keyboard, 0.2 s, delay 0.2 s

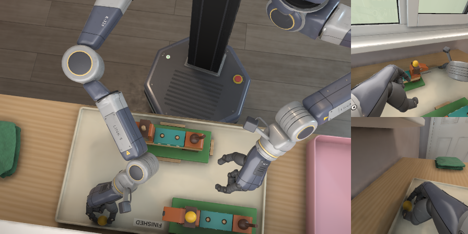R -207 1018 -3, -7 79 -61, -99 0 10, 14, tips 16 27 124, 16 67 126, 7 44 74, -10 40 66, -22 39 60. L 120 863 108, -58 81 8, 13 0 99, 30, tips 15 -16 124, 15 -79 126, 7 -43 74, -10 -40 66, -21 -39 60. Base. Camera 1053, 0 96 29, 100 0 0

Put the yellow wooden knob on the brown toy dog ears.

R> d1 r17 w2 q1 x14 thumb 1 9 -3 index 1 -8 -3 middle 0 0 -2 ring 0 0 -2 little 0 0 -1
